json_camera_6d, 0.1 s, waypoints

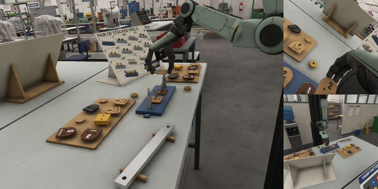R 84 -107 925, 7 92 38, -93 -8 36, 54, tips 20 19 149, 31 92 150, 8 92 150, -13 52 67. Base. Camera 368, -7 -92 -38
{"arm": {"position": [0.084, -0.107, 0.925], "rotation": [-0.363, 0.382, -0.850, -0.929, -0.076, 0.362], "gripper": 0.054, "thumb": [0.020, 0.019, 0.149], "index": [0.031, 0.092, 0.150], "middle": [0.008, 0.092, 0.150], "ring": [-0.013, 0.052, 0.067]}, "base": [0.000, 0.000, 0.000]}

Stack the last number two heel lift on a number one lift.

{"arm": {"position": [0.078, -0.089, 0.918], "rotation": [-0.377, 0.370, -0.849, -0.924, -0.086, 0.373], "gripper": 0.040, "thumb": [0.021, 0.035, 0.146], "index": [0.030, 0.083, 0.149], "middle": [0.008, 0.085, 0.148], "ring": [-0.013, 0.051, 0.068]}, "base": [0.000, 0.000, 0.000]}
